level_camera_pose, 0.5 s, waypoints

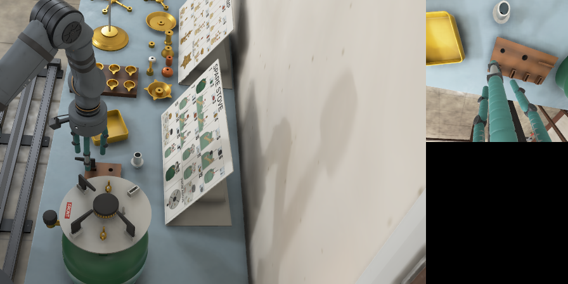R -166 1313 1027, 0 100 0, 88 0 -48, 66. Camera 1391, 11 76 65, 99 -15 0
R458828507500600500588500452066

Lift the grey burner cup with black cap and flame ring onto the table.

R462786492500600500593500463066
